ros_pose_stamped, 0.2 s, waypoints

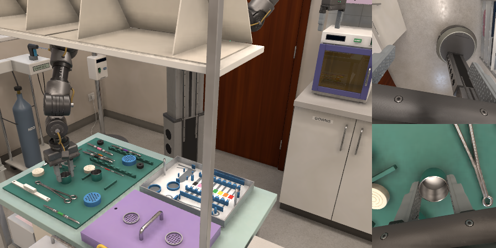R 190 -739 34, 0 0 -100, 18 -98 0, 38. L 399 411 511, 0 0 -100, 0 -100 0, 110. Base. Camera 1314 -957 760, -75 50 -43, 55 83 1
right_pose: {position: {x: 0.1899, y: -0.7388, z: 0.0340}, orientation: {x: -0.996, y: -0.089, z: -0.001, w: 0.001}}
right_gripper: {position: 0.0384}
left_pose: {position: {x: 0.3993, y: 0.4114, z: 0.5109}, orientation: {x: 1.000, y: 0.001, z: 0.000, w: 0.000}}
left_gripper: {position: 0.1100}
base: {forward: 0.0000, left: 0.0000, turn_left: 0.000}

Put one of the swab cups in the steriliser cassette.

right_pose: {position: {x: 0.1900, y: -0.7389, z: 0.0418}, orientation: {x: -0.996, y: -0.089, z: -0.001, w: 0.001}}
right_gripper: {position: 0.0285}
left_pose: {position: {x: 0.3994, y: 0.4113, z: 0.5109}, orientation: {x: 1.000, y: 0.001, z: 0.000, w: 0.000}}
base: {forward: 0.0001, left: 0.0000, turn_left: 0.000}
